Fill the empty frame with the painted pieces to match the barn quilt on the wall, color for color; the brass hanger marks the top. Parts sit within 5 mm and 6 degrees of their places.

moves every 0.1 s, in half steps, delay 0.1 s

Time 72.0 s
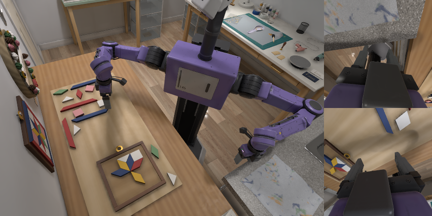C550 R445687416500600500488500599094e437663493 L612709349500600500402500482056e684661392

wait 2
R480510515500512500460 L516468494
R458524533500524500460e523522535 L534434490
R430538553500536500470e538526560 L557404483
R411550570500540500500e548526572 L569396480
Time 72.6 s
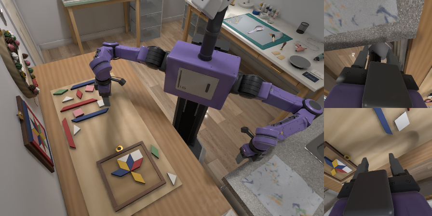C550 R443688417500600500492500600054e438665495 L614706348500600500402500482056e684662393

R399554580500542500500e552520572 L569404480
R393558584502542501500e552518567 L558420481
R391558583502540501500 L537446487
R391558583501540503500
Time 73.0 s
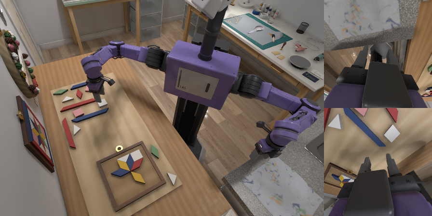C550 R429696428501600500514500599047e445669505 L624691346499600500402499482056e685664397

R390560585501540503500 L508488497
R390560585501542503500
R390560585502542501500
R391560583500542500500
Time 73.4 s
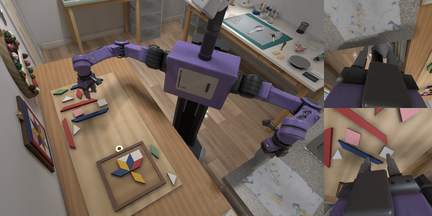C550 R412705441501600500535500594047e451672511 L627687345500600500402500482056e685663397

R391560583500540500500e508524497
R395558580499540502500
R406550570501538503500
R427540556501534503500
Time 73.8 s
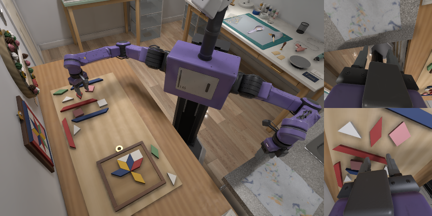C550 R395714454501600500555499584047e453675512 L627687345500600500402500482056e685663397

R452526535501524503500
R476514517501514503500
R490504506
hold
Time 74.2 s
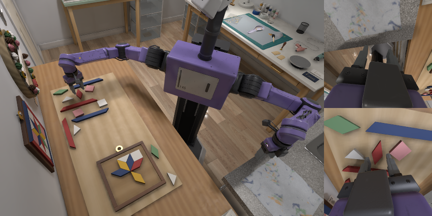C550 R386720461501600500567499574047e452676510 L627687345500600500402500482056e685663397

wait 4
R501500498
R499500497
hold
hold
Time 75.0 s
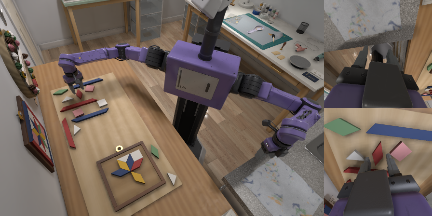C550 R385720461500600500568500574047e452677510 L627687345500600500402500482056e685663397

hold
hold
R503514499
R504530495500498500500
R504538495
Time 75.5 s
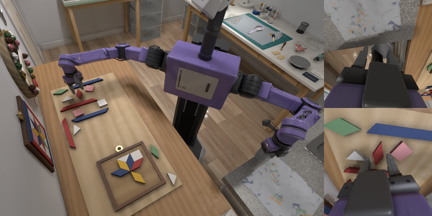C550 R385720461500600500568500574047e452677510 L627687345500600500402500482056e685663397

R504536497
R500522500
R500512500
hold
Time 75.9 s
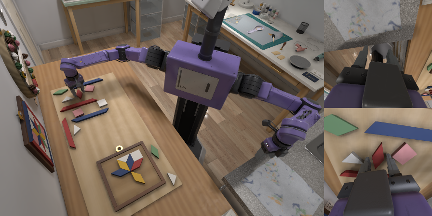C550 R386726460500600500567500574047e453679510 L627687345500600500402500482056e685663397

R500502500500500500460
R500500500500500500460
R500500500500500500466
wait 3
R500480500
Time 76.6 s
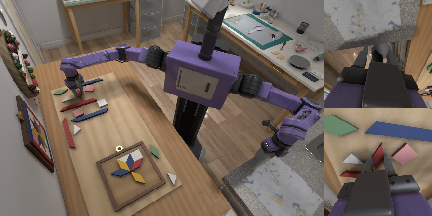C550 R386726460500600500567500574033e453679509 L627687345500600500402500482056e685663397

R504462497500502500500
R516444477500508500500
R533442449500518500500
R553450417500524500500e484498483
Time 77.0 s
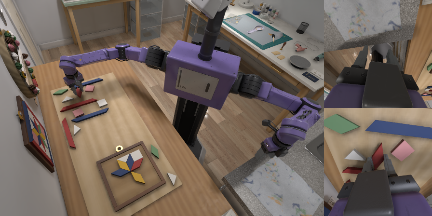C550 R387720459500600500568500573033e452677510 L627687345500600500402500482056e685663397

R570464392501528498500e479506474
R581478379499528497500
R583488374498530499500
R585492370498530499500
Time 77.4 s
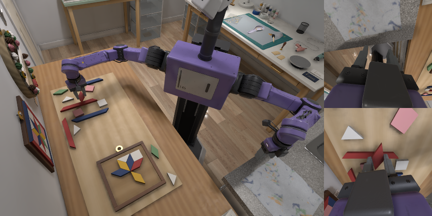C550 R397715443500600501578500562033e449677507 L627687345500600500402500482056e685663396

R587496371498530499500
R585498370498528499500e460498436
R586498368498528499500e456488430
R586498368498528499500e449462427
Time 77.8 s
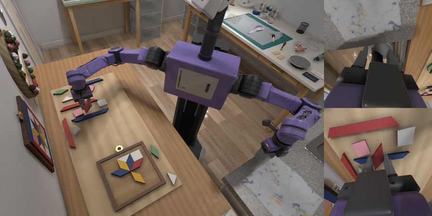C550 R410714423500600501587499549033e444677499 L627687345500600500402500482056e685663396

R584498372498528499500e444428427
R573500389497524501500e447394435
R558500412497520501500e455340441
R544498432496520500500e471314440
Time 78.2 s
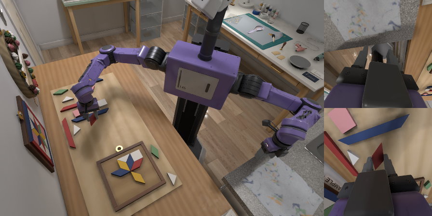C550 R423714404500600501593500537033e435668487 L627687345500600500402500482056e685663396

R538498439496520498500e486324429
R549500421496522498500
R566502396497524496500
R580502374496526498500
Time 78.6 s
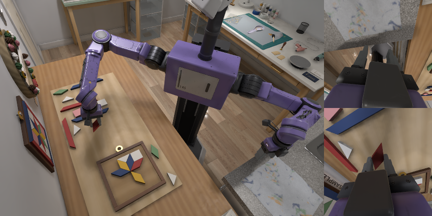C550 R429714394499600501596501527033e432640477 L627687345500600500402500482056e685663396

R590502364497528496500
R593502363496528498500
R592502364496528498500 L502500501
R591504366496528498500
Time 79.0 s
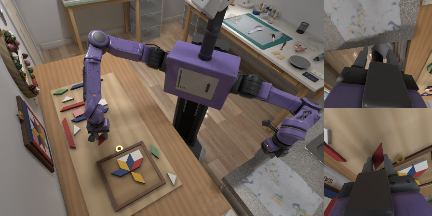C550 R441714374499600501599500512033e434628454 L627687345500600500402500482056e685663396

R588504367496528498500
R588506367496530498500
R589506365496530498500
R589510365496530498500
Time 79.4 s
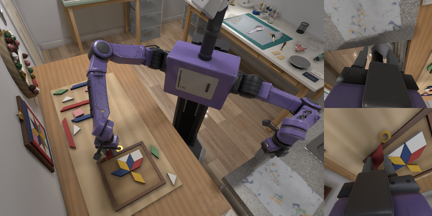C550 R455715354500600501600500496033e441627432 L627687345500600500402500482056e685663397

R588512367496528498500
R579520383498528499500
R565528402498526499500
R545526435497520501500
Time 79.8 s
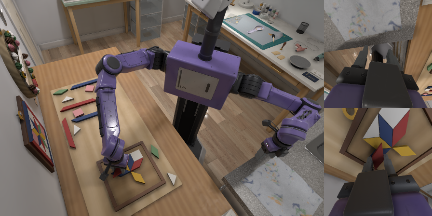C550 R468717335500600501598500481033e453632413 L627687345500600500402500482056e685663397

hold
hold
hold
hold
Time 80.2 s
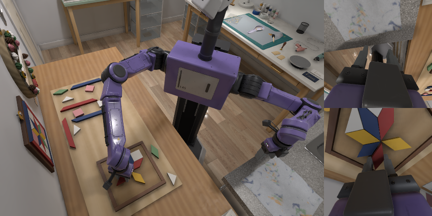C550 R472720328500600500597500474033e460636406 L627687345500600500402500482056e685663397

hold
R499508497
R497516496
R496520498
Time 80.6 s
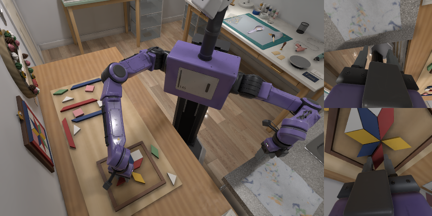C550 R472720328500600500597500474033e460636406 L627687345500600500402500482056e685663397

R497520501
R499516502
R499510502
hold
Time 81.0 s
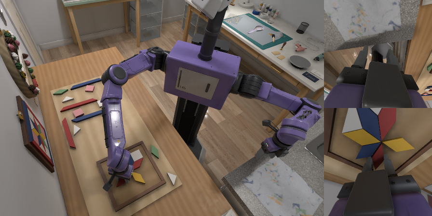C550 R471723328500600500597500474033e460638406 L627687345500600500402500482056e685663397

R500502500500500500510
R500502500500500500507
hold
R500500500
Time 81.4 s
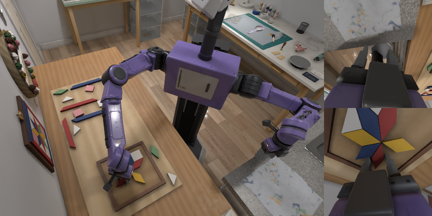C550 R471724328500600500597500474043e460638406 L627687345500600500402500482056e685663397

hold
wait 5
R501500503
hold
hold
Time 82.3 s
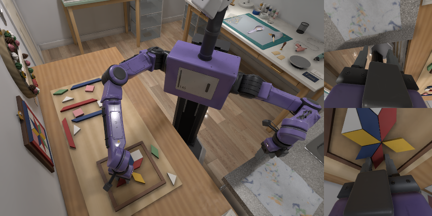C550 R472724328500600500597500474040e460638406 L627687345500600500402500482056e685663397

hold
hold
R500480500
R496462503500498500522
R482450523500490500500
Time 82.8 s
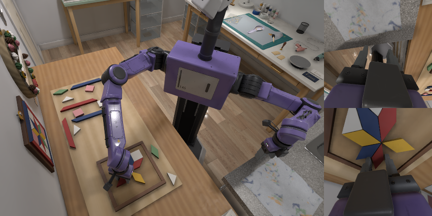C550 R472723328500600500597500474040e460638406 L627687345500600500402500482056e685663397

R461454548500482500500
R438466579500474500500
R418476601501470498500
R407486615501468498500
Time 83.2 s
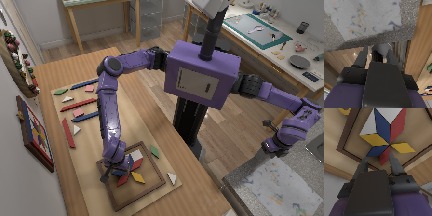C550 R466716336500600499599500484062e454632412 L627687345500600500402500482056e685663397

R402492621501468498500
R401496623500468500500
R401498623502468501500 L500500500
R401500623502468501500e452496623
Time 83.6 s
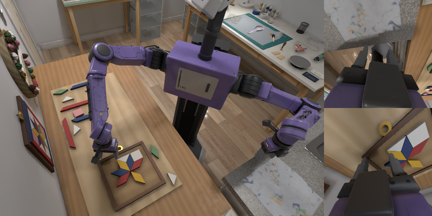C550 R450714354500600499600500501062e442629430 L627687345500600500402500482056e685663397

R401500623502468501500
R403502624503468499500
R403502624503470499500
R402502626503470499500
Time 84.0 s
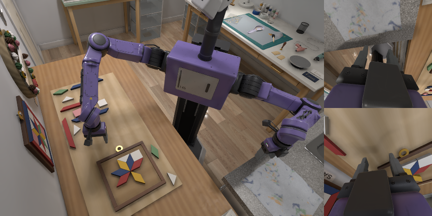C550 R435714373500600499598500518062e435629449 L627687345500600500402500482056e685663397

R400502625502468501500
R400504625502468501500
R401506623502468501500e499630631
R405508619502468501500e512678617
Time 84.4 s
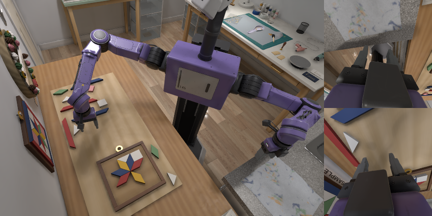C550 R419714392500600499594500534062e431636471 L627687345500600500402500482056e685663397

R408512618503468499500e527678597
R406516621504468500500e535636575
R403520627504470500500e538586565
R414524614504472502500
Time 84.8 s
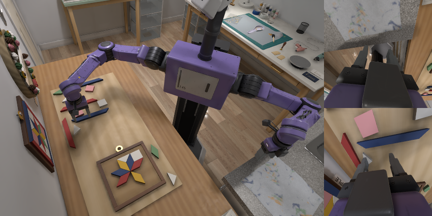C550 R405715409501600498587500550062e434662487 L627687345500600500402500482056e685663397

R431530593504476502500
R453524562504482502500
hold
hold
